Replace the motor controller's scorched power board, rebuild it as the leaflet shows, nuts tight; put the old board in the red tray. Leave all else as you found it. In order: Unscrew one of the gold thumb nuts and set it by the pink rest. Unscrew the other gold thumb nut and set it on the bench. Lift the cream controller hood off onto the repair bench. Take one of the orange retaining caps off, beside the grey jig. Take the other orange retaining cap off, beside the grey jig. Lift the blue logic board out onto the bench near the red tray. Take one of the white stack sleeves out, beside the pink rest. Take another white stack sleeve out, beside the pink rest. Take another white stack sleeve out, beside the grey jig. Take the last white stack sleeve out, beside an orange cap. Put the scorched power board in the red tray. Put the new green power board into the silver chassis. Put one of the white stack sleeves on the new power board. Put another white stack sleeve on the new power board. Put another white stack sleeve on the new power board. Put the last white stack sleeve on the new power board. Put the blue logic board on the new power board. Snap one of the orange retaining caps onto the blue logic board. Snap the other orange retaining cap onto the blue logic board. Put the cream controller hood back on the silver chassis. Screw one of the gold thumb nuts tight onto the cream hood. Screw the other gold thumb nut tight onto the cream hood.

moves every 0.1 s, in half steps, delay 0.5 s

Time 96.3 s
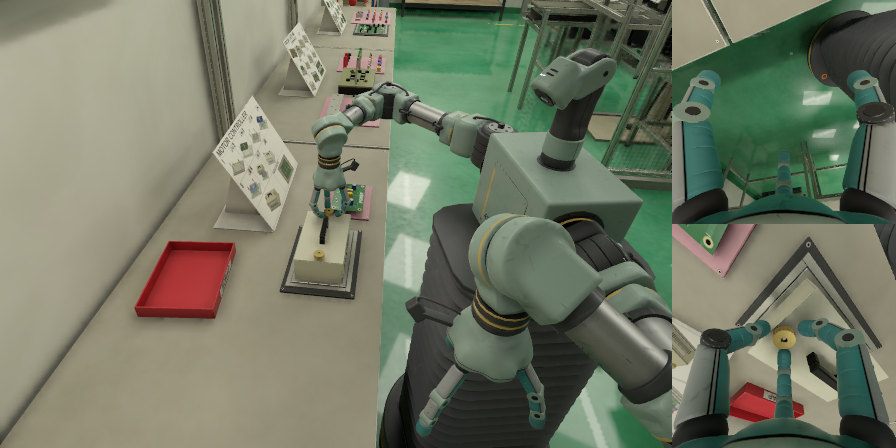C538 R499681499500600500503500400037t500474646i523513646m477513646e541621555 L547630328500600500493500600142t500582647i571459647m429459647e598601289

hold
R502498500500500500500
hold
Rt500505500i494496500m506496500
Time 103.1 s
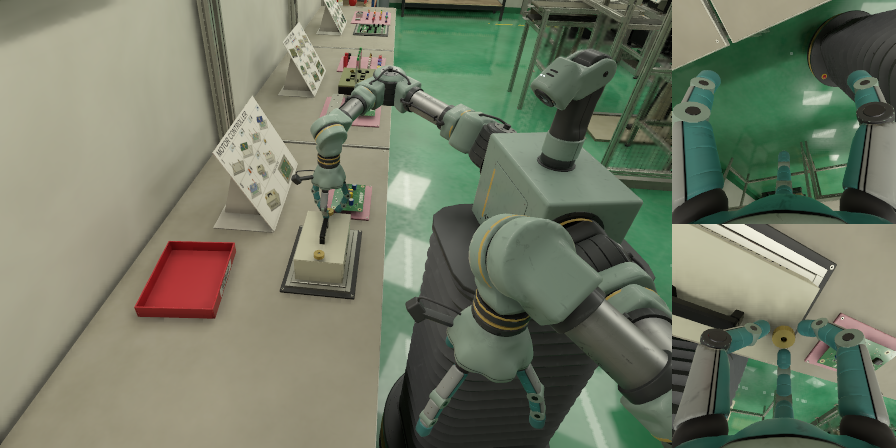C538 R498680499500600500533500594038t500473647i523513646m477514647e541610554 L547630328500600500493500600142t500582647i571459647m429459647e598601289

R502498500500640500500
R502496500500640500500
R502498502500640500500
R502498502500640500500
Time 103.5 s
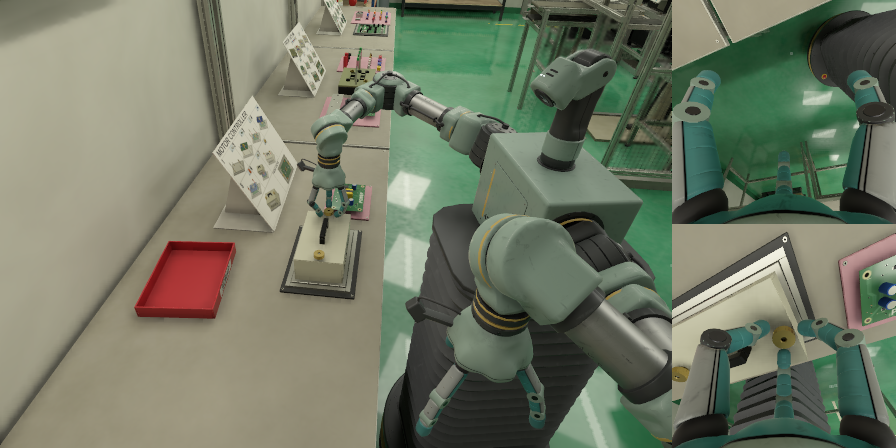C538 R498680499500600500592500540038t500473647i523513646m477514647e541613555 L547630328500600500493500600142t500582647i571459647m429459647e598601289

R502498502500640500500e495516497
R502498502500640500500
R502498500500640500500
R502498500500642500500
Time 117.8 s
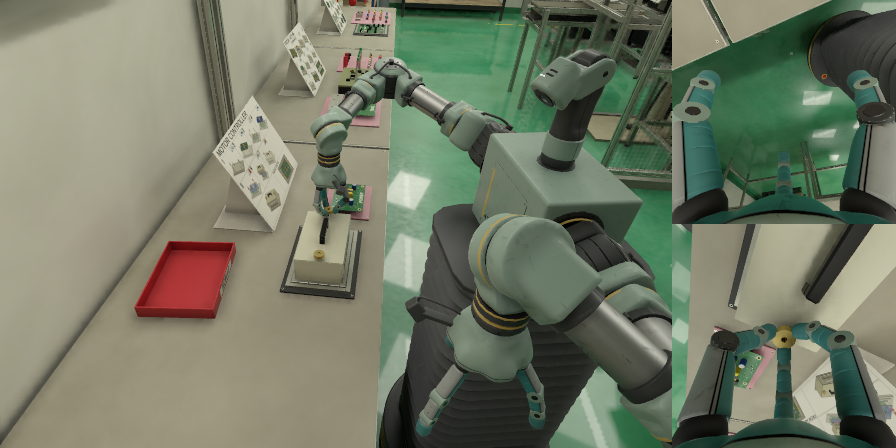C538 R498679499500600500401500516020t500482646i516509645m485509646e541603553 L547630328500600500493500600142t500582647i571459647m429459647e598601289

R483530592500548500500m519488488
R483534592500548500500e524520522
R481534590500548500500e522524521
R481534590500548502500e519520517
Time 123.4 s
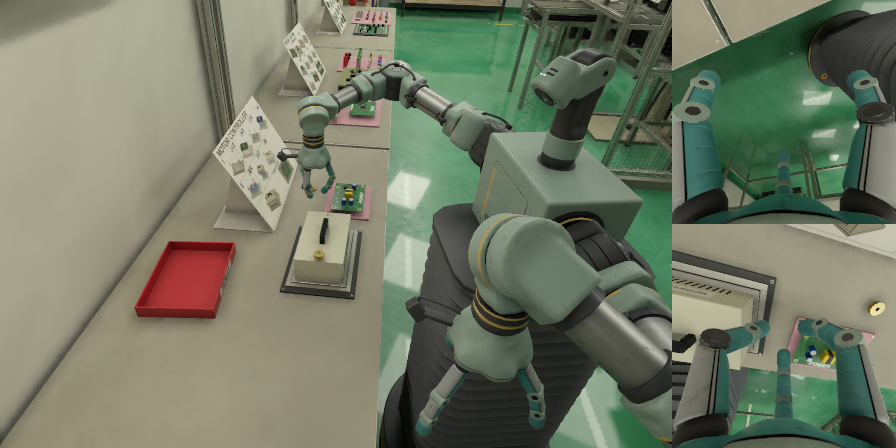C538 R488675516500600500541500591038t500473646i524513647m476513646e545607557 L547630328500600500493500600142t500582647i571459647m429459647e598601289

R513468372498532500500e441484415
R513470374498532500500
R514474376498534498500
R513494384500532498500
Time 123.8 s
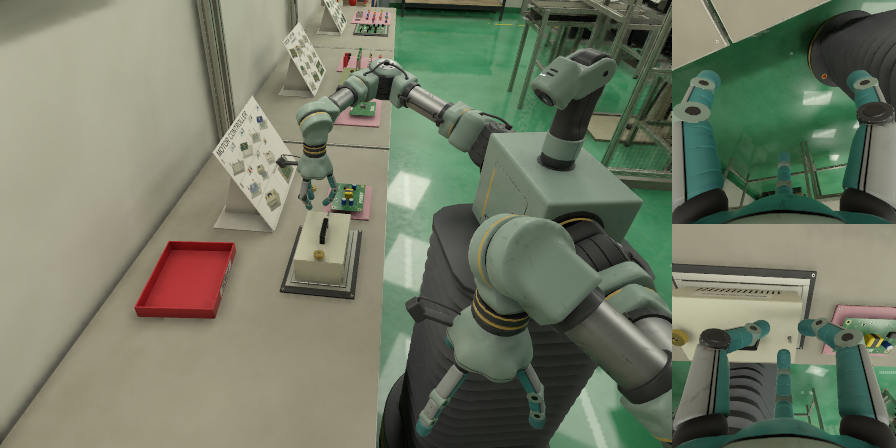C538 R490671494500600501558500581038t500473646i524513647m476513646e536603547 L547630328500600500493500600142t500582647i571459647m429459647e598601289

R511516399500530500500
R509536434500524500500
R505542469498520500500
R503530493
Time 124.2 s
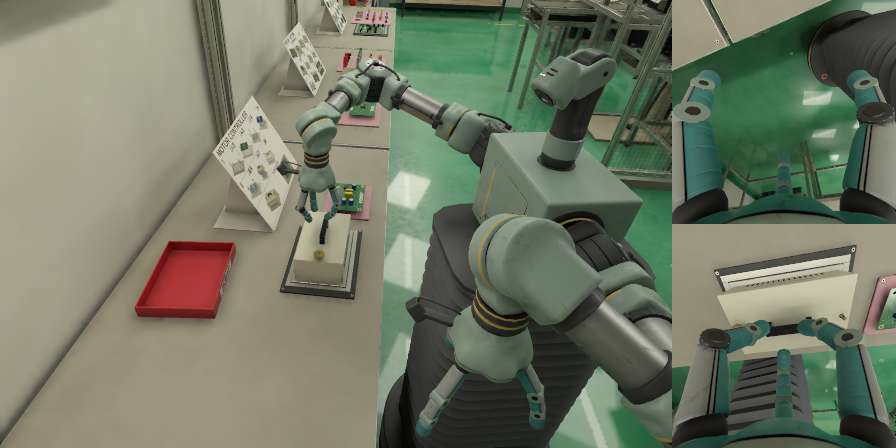C538 R491666472499600500572500569038t500473646i524513647m476513646e526599534 L547630328500600500493500600142t500582647i571459647m429459647e598601289

R502516502
hold
hold
hold
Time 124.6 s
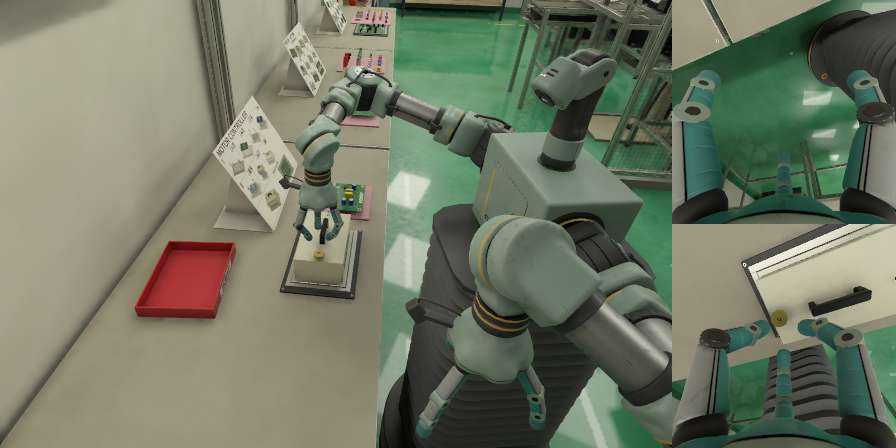C538 R493667454500600501583499555038t500473646i524513647m476513646e518600520 L547631328500600500493500600142t500582647i571459647m429459647e598601289

hold
hold
hold
hold
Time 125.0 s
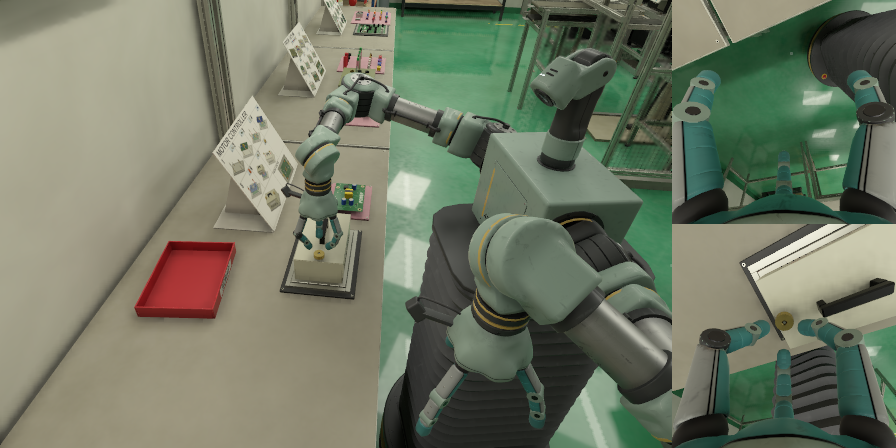C538 R493671453500600500586500551038t500473646i524513647m476513646e518603519 L547630328500600500493500600142t500582647i571459647m429459647e598601289

hold
R503498504500544500500
R502498502500588500500
R503498504500624500500
R502498502500634500500
R502498502500636500500
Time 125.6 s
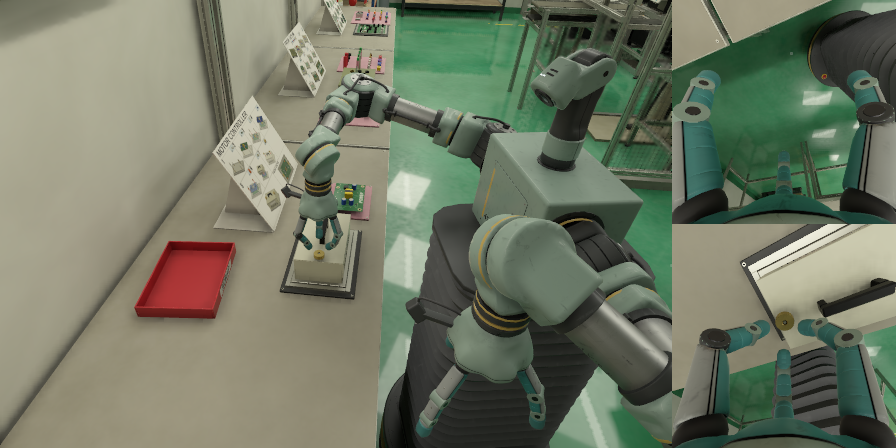C538 R493671453500600500586500551038t500473646i524513647m476513646e517603519 L547630328500600500493500600142t500582647i571459647m429459647e598601289

R502498502500638500500
R502496502500638500500
R502498502500638500500
R502498502500636500500
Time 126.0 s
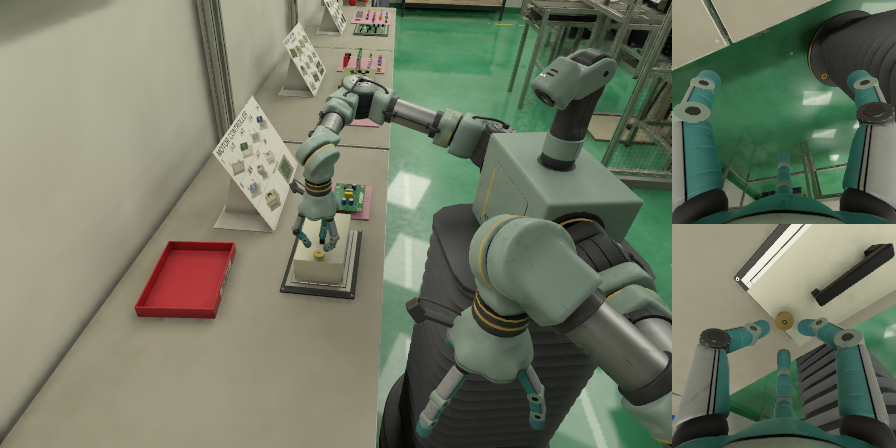C538 R493671453500600500599500514038t500473646i524513647m476513646e517605519 L547630328500600500493500600142t500582647i571459647m429459647e598601289

R502498502500636500500
R501498504500636500500
R503500504500630500500
R501510504500592500500
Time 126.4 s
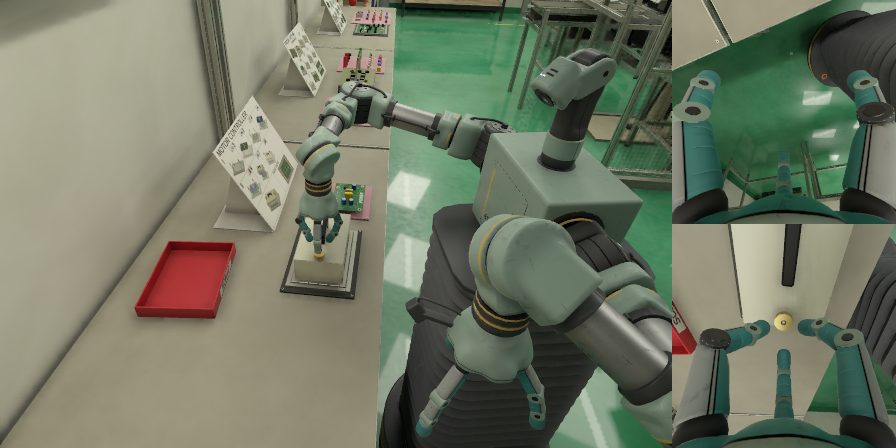C538 R493671453500600500579500439038t500473646i524513647m476513646e517609520 L547630328500600500493500600142t500582647i571459647m429459647e598601289

R503524504500550500500
R501536504
R503544504
R503540504
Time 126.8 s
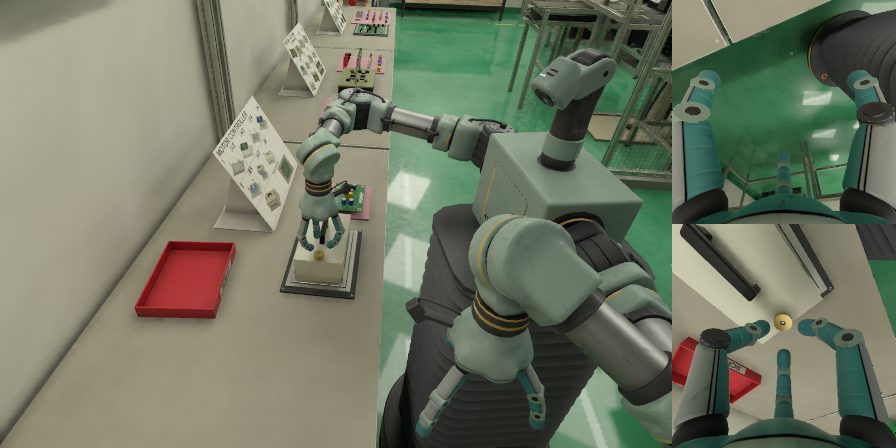C538 R493671453500600500512500401038t500473646i524513647m476513646e516614520 L547630328500600500493500600142t500582647i571459647m429459647e598601289

R503534504
hold
hold
R502500502
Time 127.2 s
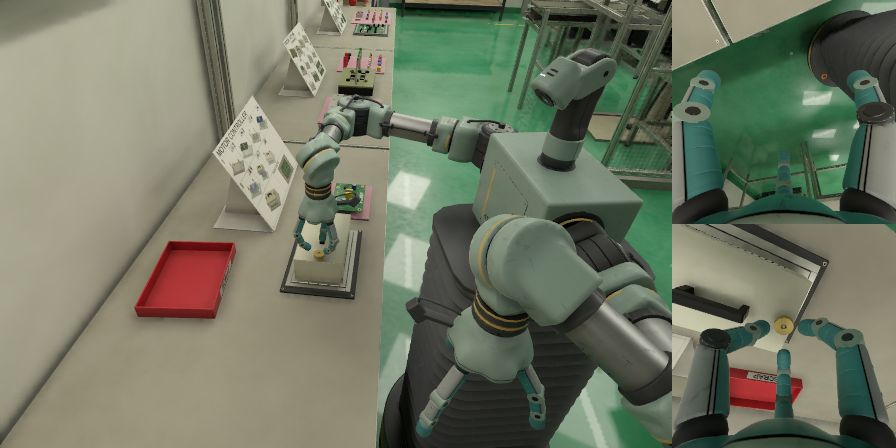C538 R493675453500600500471500404038t500473646i524513647m476513646e516619520 L547630328500600500493500600142t500582647i571459647m429459647e598601289

hold
hold
Rt500508500i495498500m507496500
Rt500510500m509495500
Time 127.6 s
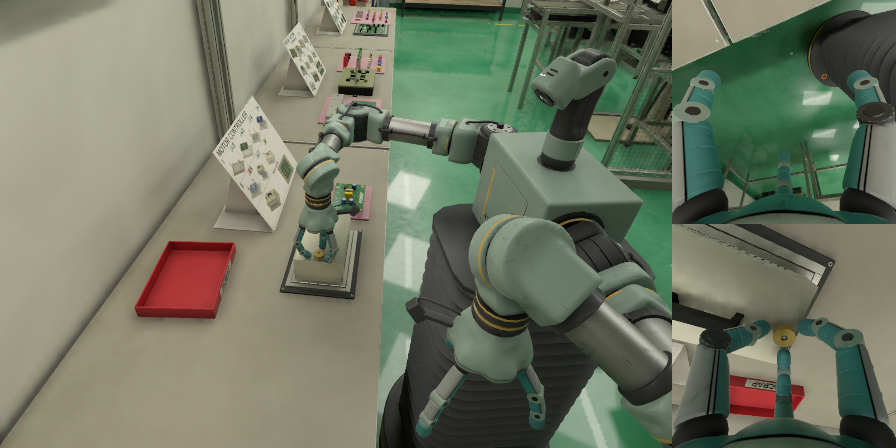C538 R493681454500600500471500404038t500473646i524513647m476513646e516623520 L547630328500600500493500600142t500582647i571459647m429459647e598601289

Rt500505500i495498500m504498500
Rt500503500i495497500m504498500
Rt500503499i496498498m505498498
Rt500510496i490494494m512493494
Rt500514493i484490490m518490490
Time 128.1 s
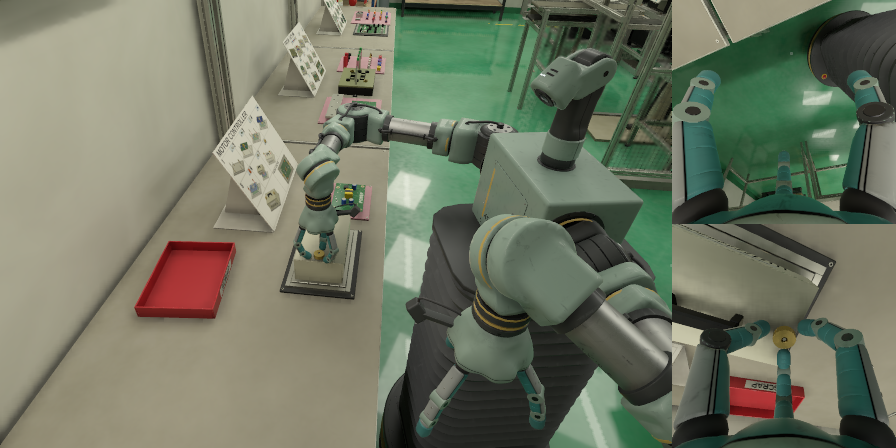C538 R493681453500600500471500404035t500475646i523513647m478513647e516623520 L547630328500600500493500600142t500582647i571459647m429459647e598601289

Rt500517492i481489489m521488488
R502496502500476500500t500516492i481489489m521488487
R502496502500432500500
R502496502500390500500
R502496502500368500500t500516492
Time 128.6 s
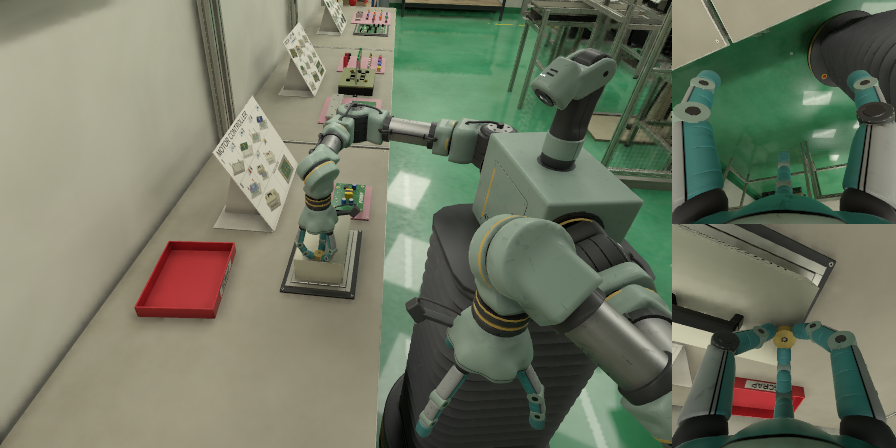C538 R493681454500600500471500404021t500482646i517510646m484509646e516623520 L547630328500600500493500600142t500582647i571459647m429459647e598601289

R502496502500360500500
R502496502500358500500t500519490i479487487m524487485
R503496504500358500500t500521488i476485484m526485482
R503496504500360500500t500522488i475485483m527484481
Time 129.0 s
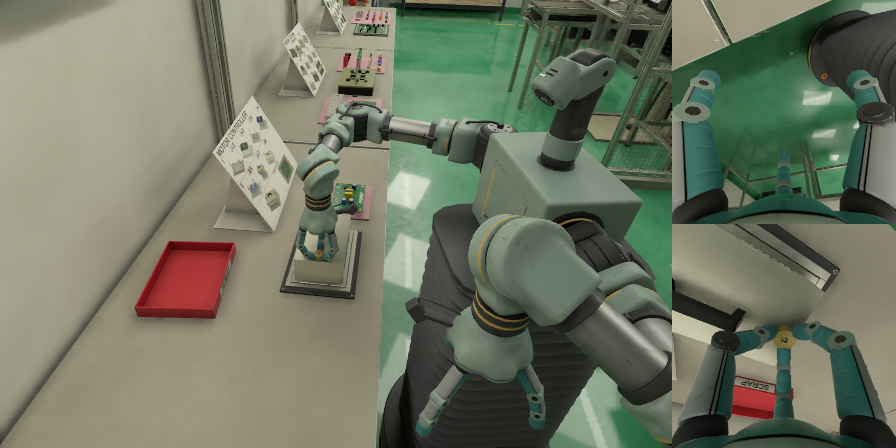C538 R493681454500600500492500400020t500482646i516510645m484509646e516622520 L547630328500600500493500600142t500582647i571459647m429459647e598601289

R503496504500360500500
R502496502500360500500
R503496504500358500500m528485481
R503496504500358500500
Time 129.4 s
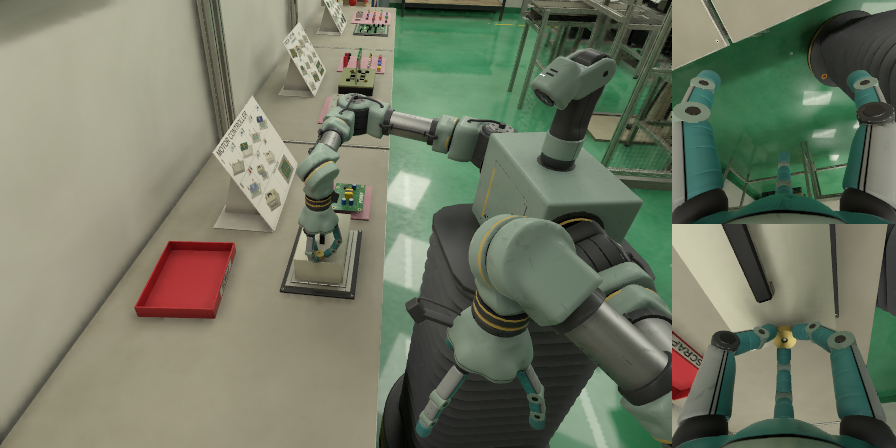C538 R493681453500600501566500425020t500483646i516510645m484509646e516617520 L547630328500600500493500600142t500582647i571459647m429459647e598601289

R503496504500358500500
R503496504500360500500
R503496504500360500500
R503496504500360500500
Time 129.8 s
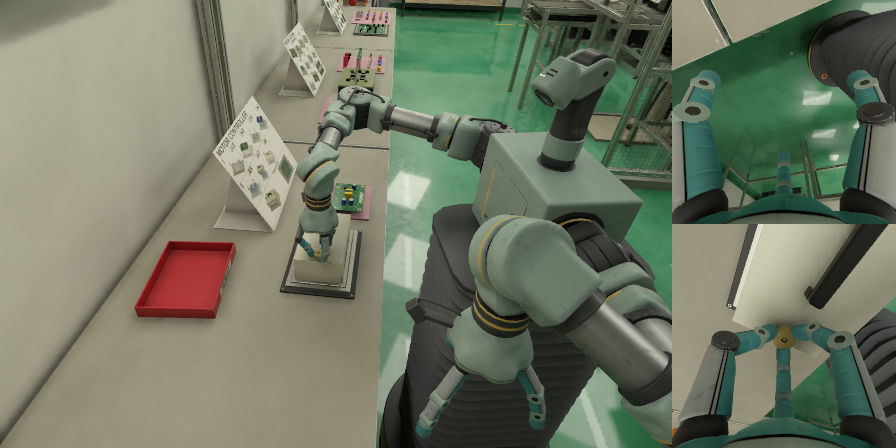C538 R493681453500600500600500497020t500483646i515510645m484508646e516612519 L547630328500600500493500600142t500582647i571459647m429459647e598601289

R503496504500358500500i476485484
R503496504500358500500
R503496504500358500500
R501498504500360500500
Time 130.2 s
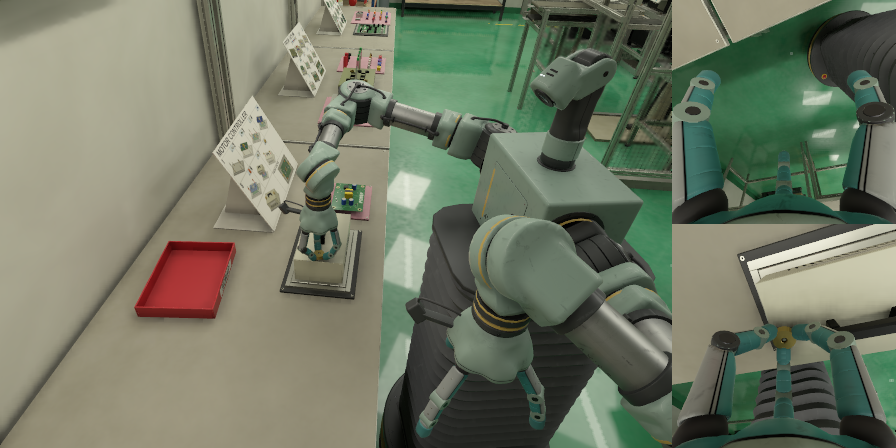C538 R493681453500600500570500572020t500483646i515510645m484509646e516608519 L547630328500600500493500600142t500582647i571459647m429459647e598601289

R501498504500360500500
R501496504500360500500
R501496504500358502500
R501498504500358500500
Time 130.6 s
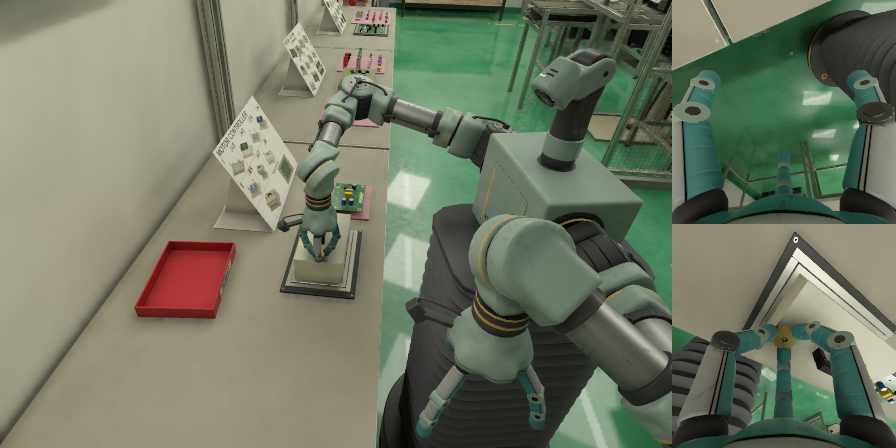C538 R493681453500600500495500600020t500483646i516509645m485509646e517604518 L547630328500600500493500600142t500582647i571459647m429459647e598601289

R501498504500358500500
R500498502500358500500
R500498502500384500500
R500498502500428500500
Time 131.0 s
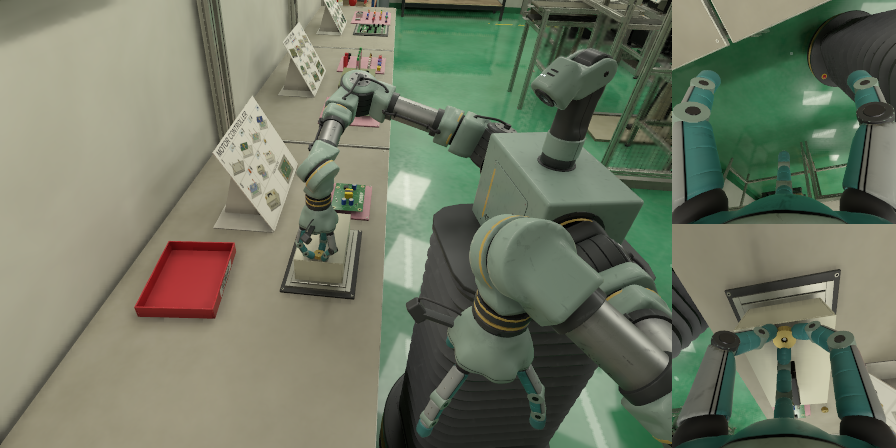C538 R493681453500600500424500565020t500483646i516509645m485509646e517602517 L547630328500600500493500600142t500582647i571459647m429459647e598601289

R500498502500468500500
Rt500517491i482489490m520487487
Rt500518491i481489489m521487486
Rt500520489i478487486m524485483
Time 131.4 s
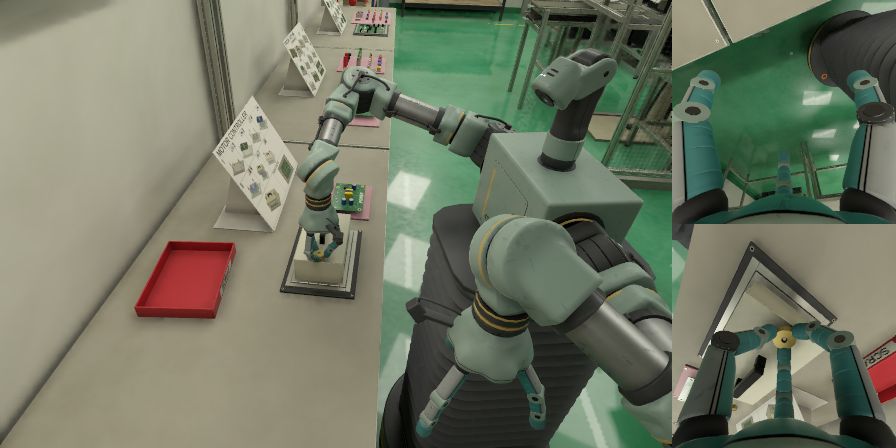C538 R493681454500600500401500488020t500483646i516509645m485509646e517599516 L547630328500600500493500600142t500582647i571459647m429459647e598601289

Rt500516492i482490490m520488488
R502496502t500506497i493496497m507496496
R502496502500502500500t500499500i501500500m499500500
R502496502500504500500t500498500i502501500m498501500
